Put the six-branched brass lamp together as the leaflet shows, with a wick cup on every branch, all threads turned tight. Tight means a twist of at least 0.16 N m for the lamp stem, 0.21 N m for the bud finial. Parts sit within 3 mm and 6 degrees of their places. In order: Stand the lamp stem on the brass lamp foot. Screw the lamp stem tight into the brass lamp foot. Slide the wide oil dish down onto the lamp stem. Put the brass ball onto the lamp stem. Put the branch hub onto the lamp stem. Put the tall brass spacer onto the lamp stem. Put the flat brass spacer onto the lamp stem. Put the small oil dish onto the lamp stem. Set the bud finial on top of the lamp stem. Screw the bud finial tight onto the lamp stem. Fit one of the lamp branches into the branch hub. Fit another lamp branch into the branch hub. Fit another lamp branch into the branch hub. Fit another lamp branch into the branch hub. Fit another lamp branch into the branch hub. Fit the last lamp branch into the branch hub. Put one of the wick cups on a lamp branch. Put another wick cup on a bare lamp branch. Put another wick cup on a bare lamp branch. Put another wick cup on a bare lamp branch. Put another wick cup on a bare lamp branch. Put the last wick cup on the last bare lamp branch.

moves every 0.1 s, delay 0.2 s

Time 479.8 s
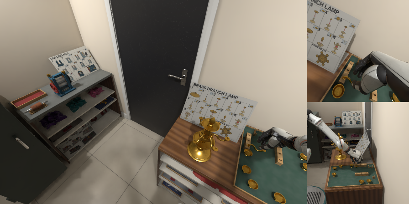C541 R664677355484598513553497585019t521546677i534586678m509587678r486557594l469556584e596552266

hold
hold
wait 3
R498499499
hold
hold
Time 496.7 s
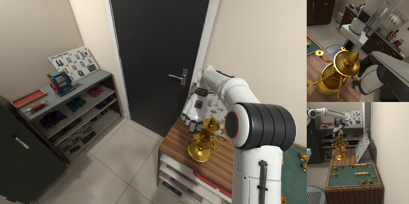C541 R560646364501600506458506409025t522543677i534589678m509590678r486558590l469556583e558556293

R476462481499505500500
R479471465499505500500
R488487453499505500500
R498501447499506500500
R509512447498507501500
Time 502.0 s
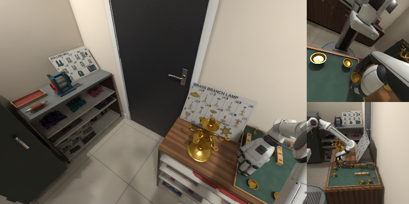C541 R633690326500600500413500451038t522537677i534596679m509597678r486557594l470555585e601568284

R499500500t500511499i499494499m500500499r500500497l500501498
Rt501512499m500500499r500500496l501500496
Rt501510498m500498499r500500496l501501496
Rt502508498i499494498r500500496l501501496
R500498499i499493498r500500496l501501496
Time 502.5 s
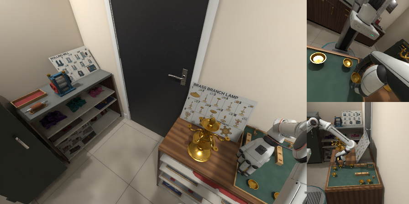C541 R633690326500600500413500451036t521538677i534595679m509595678r486557591l470556582e601568284

R500491499r500501496
R500481499501500499500r500501496l500501497
R500469500502500498500r500501496l500501497
R500459501503500497500
R501452503503500496500t502510498m500497499r499501497l500501497
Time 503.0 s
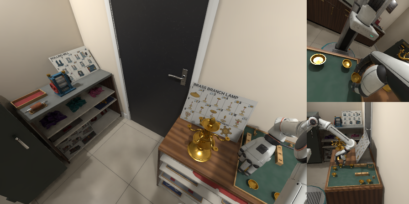C541 R633686326501600501413501451036t521538677i534595678m509595678r486558585l470557577e600566283

R501448507504500496500t502511498i499492499
R502448513505500495500m500496499r499502498
R504449519505499495500i499492498l500501499
R504456529504497495500r500502499
R502465538504496495500
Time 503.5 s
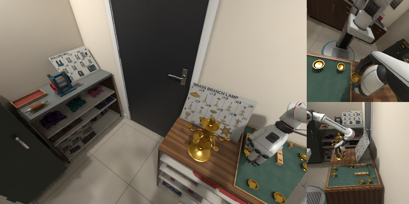C541 R634661330509599509414512451035t521538677i534595679m509594678r486559581l469559573e591553275

R497477546504495496500
R492486549503494497500
R485493550502494498500
R479496549502493498500
R474498547502493498500
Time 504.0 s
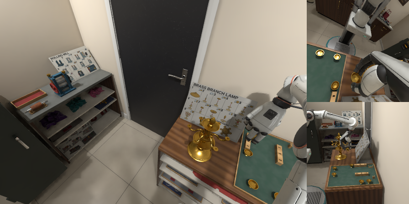C541 R634644351515597517419522445035t521538677i534595679m509594678r486561580l469560572e588556281

R469498545502493499500
R464498541502493499500
R460497536502493499500
R456495531502493500500
R453493527501493500500
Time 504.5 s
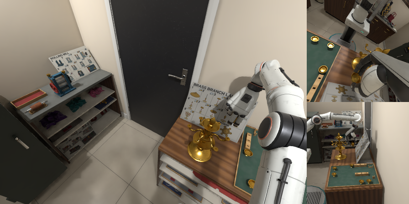C541 R619642376514597520427524436035t521538677i534595678m509594678r486561580l469560572e584569296

R451491522501493500500
R450490516500494501500
R449488510499494502500
R448488505499494502500
R449488499498494502500
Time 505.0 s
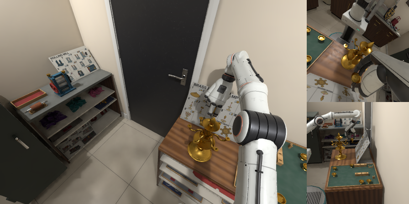C541 R593638390512597522436524427035t521538677i534595678m509594678r486561580l469560572e574575305

R448487494497494502500
R448489488495494502500
R450490481494495502500
R457494477493496501500
R465497474492496501500
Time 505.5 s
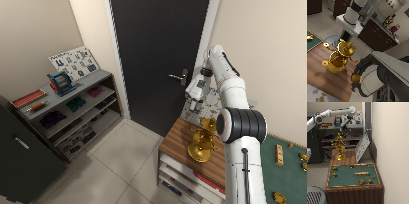C541 R564632389507598518444518419035t521538677i534595678m509594678r486561580l469560572e561572306

R474503474491497502500
R483507476491498501500
R492510481492499501500
R498511486493501501500
R502508492
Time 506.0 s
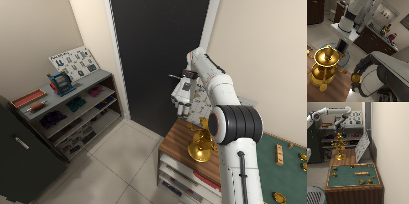C541 R546632377505600504450506414035t521538677i534595678m509594678r486561580l469560572e553566302

hold
hold
R501499498
hold
hold
R500499498
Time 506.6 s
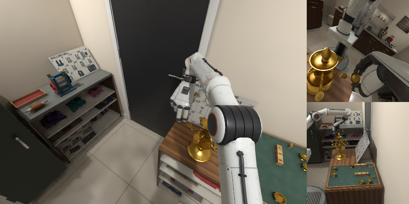C541 R545636373504600498449501414035t521538677i534595678m509594678r486561580l469560572e553566302

hold
R501499498
R505499495499500500500
R510499492
R514499490
R514500490
R512500491499500500500
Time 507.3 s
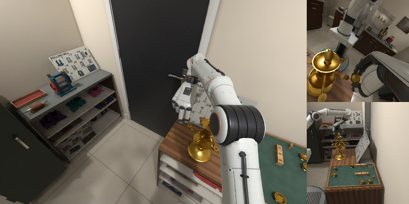C541 R548636371504600497449500414035t521538677i534595678m509594678r486561580l469560572e554565301

R509499493t503511497
R505499495
R502500497
R501502498
R501502499
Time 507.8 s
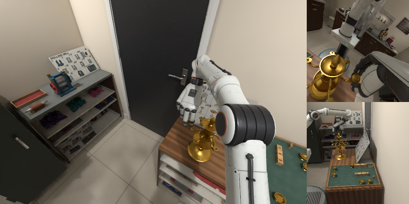C541 R553637368504600496449499414035t522538676i534595679m509594678r486561580l469560572e556562299

R500502498
R500502498
R500502498
R500502499
R501501499
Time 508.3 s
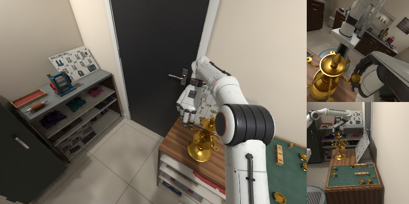C541 R553638368504600496449499414035t522538676i534595679m509594678r486561580l469560572e556563299

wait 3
R500499498
hold
R500501498
R500503498t501508499i499494499m500498499
R500503498t500503500i500498500m500499500
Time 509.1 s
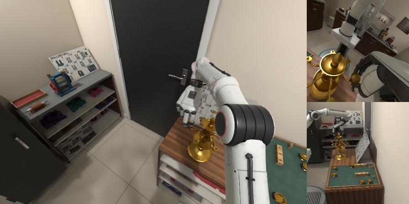C541 R553639368504600496449499414035t522538676i534595679m509594678r486561580l469560572e556563299

Rt500499500i500501500m500501500
R501499499i500501500m500502500
Rt500498500i500502500m500502500
Rt500498500i500502500m500503500
Rt500495500i500506500m500506500r500499502l500499502
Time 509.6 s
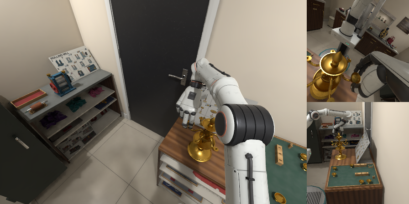C541 R553640368504600496449499414038t522536677i534597679m509595678r486561580l469560572e556563299

Ri500505499r500498506l500500504
Rr500498505l500498505
R500499498r500498509l501497508
Rt500499500i499500500m500501500
Rr500499506l501500502
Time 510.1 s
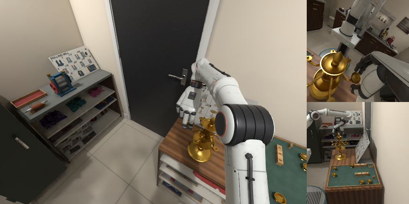C541 R553641368504600496449499414049t522532677i534602678m509602678r486559585l468559576e557563299

Rr500500503l501500502
Rr500500502
Rl501499503
R501494498
R501486498
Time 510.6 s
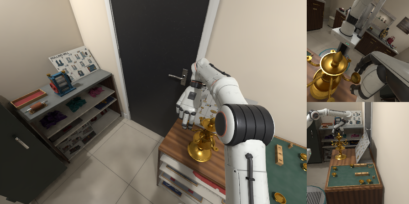C541 R553641368504600496449499414050t522531677i533603678m509602678r486557593l470556583e556563299

R492479499
R477477500500501501500
R468480490500502500500
R470487471500502500500
R478494455501503501500
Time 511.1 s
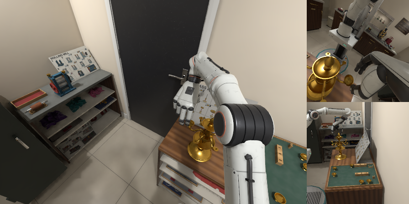C541 R546632368503600496448499415050t522531677i533603678m509602678r486557594l470556584e555562298

R490502448501503501500
R501508446500503501500
R509511448499504502500
R516514448499504502500
R521516450499504501500
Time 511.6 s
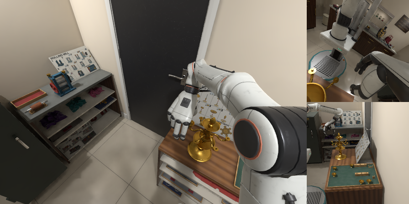C541 R540633344504600498444501417050t522531677i533603678m509602678r486557594l470556584e552544278

R525518453499504501500
R528518457499504501500
R531519459499504501500
R535520461499504500500
R538521465499504500500
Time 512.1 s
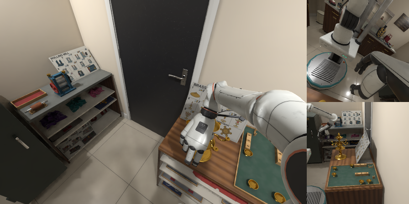C541 R552643319502600499438500422050t522531677i533603678m509602678r486557594l470556584e555535258

R541521467499504500500
R542521472500504500500
R544521476500504500500
R547521481499504499500
R549521485499504499500
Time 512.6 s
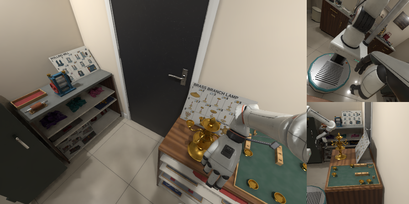C541 R573654302500600499432499427050t522531677i533603678m509603678r486557594l470556584e559534251

R550521490500503499500
R551520495500503499500
R552520501500503499500
R551519507500503499500
R548518511
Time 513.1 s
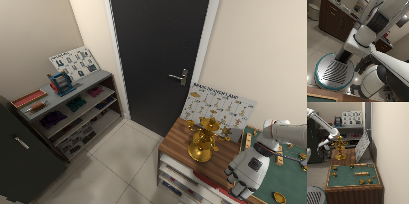C541 R600666297498600499426498432050t522531677i533603678m509603678r486557594l470556584e571538258

R547518515501502498500
R541516517501502498500
R534515515501502498500
R527514511
R520513505
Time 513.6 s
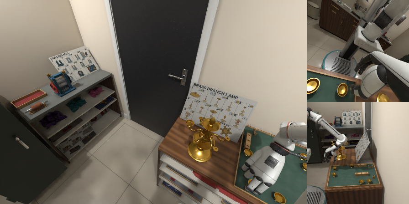C541 R624675304498600499423498436050t522531677i533603678m509603678r486557594l470556584e588549270

R512510501501500499500
R506505500
hold
hold
hold
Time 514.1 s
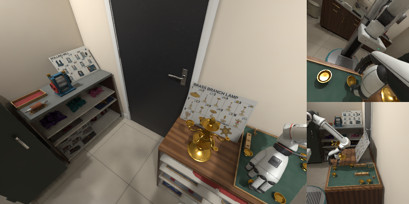C541 R632680307499600500423499437050t522531677i533603678m509603678r486557594l470556584e595556274

R500500499
hold
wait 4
R499499500
hold
hold
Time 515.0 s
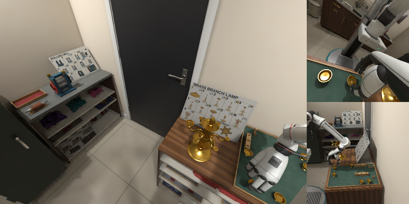C541 R632681307499600500423499437050t522531677i533603678m509603678r486557594l470556584e595555274

hold
R499506499500500499500
R499512499
R499515499
R500514499
R499512499
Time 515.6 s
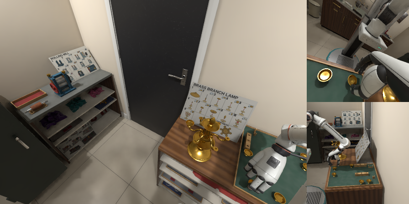C541 R632683307500600500423500437050t522531677i533603678m509603678r486557594l470556584e596557275

R499510499t500503500i500497500m500497500
R499506499t500505500i500495500m500495500
R500503499m500495500
Rt500504500i500495500m500495500
Rt500504500i500495500m500495500
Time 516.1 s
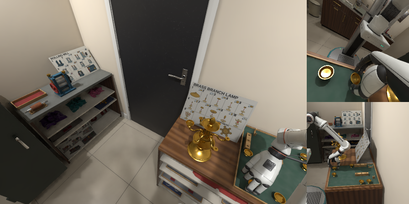C541 R632690307500600500423500436045t522533677i533600678m509600678r486557594l470556584e598559277

Rt499504500i500495500m500495500
R499500499t499499500i501500500m500495500
Rt500504499i500498499m500499499
Rt501508498i499497499m500499499r500500497l500500497
Rt501509498i499497499r500500496l501500496
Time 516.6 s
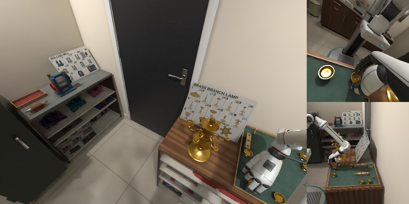C541 R632690307500600500423500437037t521536677i534595678m509593678r486557594l470556584e598559277

Ri500496499m500498499r500500496
R500498499m500497499r500500496l501501496
R499491499r500500496
R496483498t501507499r500501496l501501497
R487476494500498500500i499495499r500501496l500501497
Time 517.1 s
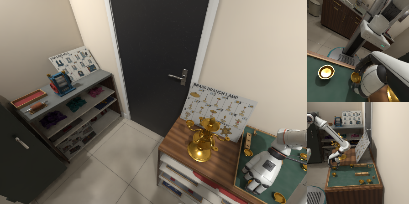C541 R632690307500600500423500436035t521538676i534595678m509593678r486557589l470556580e598559277

R477472491500496499500t501508498r499501496l500501497
R466471489500495499500t501509498m499496499r499501496l500501497
R458472489500493500500t501510498i499494499l500501497
R453474490499492500500r500502498l500501498
R452475493499492500500r500502498
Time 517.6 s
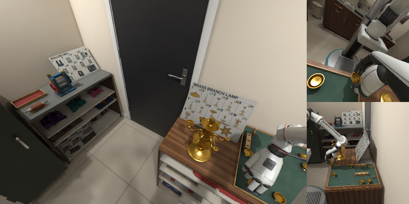C541 R622678303501600501426502433035t522538676i534595678m509593678r486558582l470558575e588549270

R451475497499491501500
R451475501499490501500r499502499
R452475505499490501500
R452475509499490501500
R454475513500489501500
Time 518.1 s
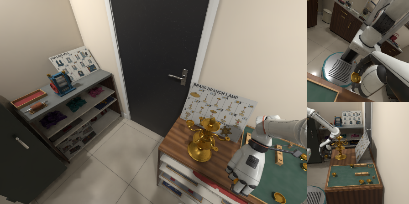C541 R597664301503600501439503421034t522538676i534595678m508593678r486560580l469559573e569537259

R456476516500489501500
R456475521500490501500
R458475525500490501500
R462475528500490501500
R464476531500490501500
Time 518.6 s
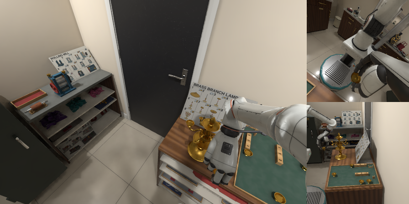C541 R572651309504600502456503410034t522538676i534595678m508593678r485561580l469559573e557534253

R467478535500491501500
R469479538500492500500
R475482537501493500500
R480485537501494501500
R487491532501495501500
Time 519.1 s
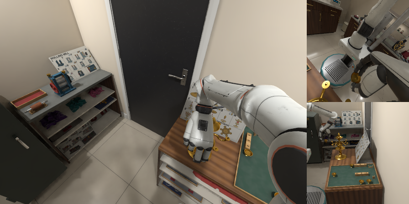C541 R553638326504600502473502404034t522538676i534595678m508593678r485561580l469559573e553537262

R492496528
R497502520501498500500
R502507512501498500500
R503506506
hold
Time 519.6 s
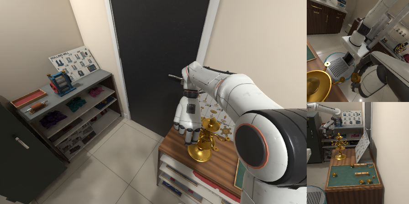C541 R545634342503600502480502402034t522538676i534595678m508593678r485561580l469559573e550543275

hold
hold
hold
hold
hold
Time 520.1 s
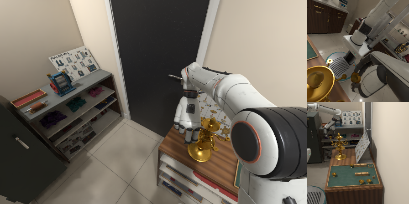C541 R546636344503600503481503402034t522538676i534595678m508593678r485561580l469559573e550543277

R501499499
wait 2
R501499498
hold
R502499499
R506500498
R511500497
R515500496499500499500
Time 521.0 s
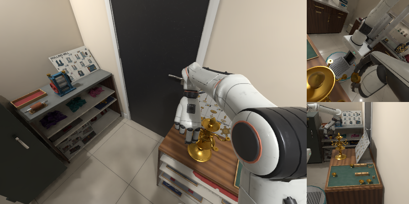C541 R547636344503600503481503402034t522538676i534595678m508593678r485561580l469559573e550543277

R516500496
R514501497499500500500
R511500497499499500500
R506500498
R502501498500500499500
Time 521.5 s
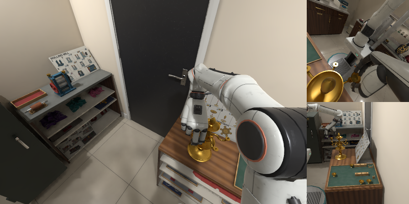C541 R554637343503600501481502402034t522538676i534595678m508593678r485561580l469559573e552543276

R501502498
R500502498
R500502499
R500502499
R501502499
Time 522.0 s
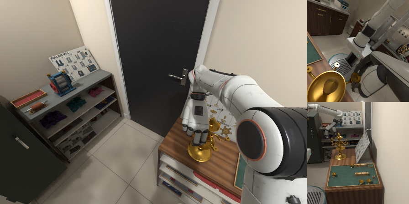C541 R555638343504600501482502402034t522538676i534595678m508593678r485561580l469559573e553544277

R501502499t500509498i499493498m501497499
hold
hold
hold
R500501498
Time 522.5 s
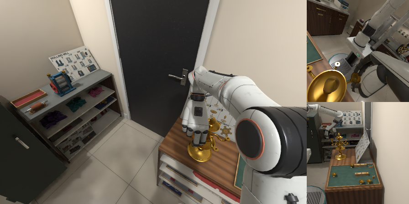C541 R555639343504600501482502402034t521538676i534594678m509593678r485561580l469559573e553544277

R500504498t501507499i499495499m500498499
Rt500502500i500498500m500499500
R501501499t500499500i500501500m500501500
Rt500499500i500501500
Rt500498500i500502500m500502500
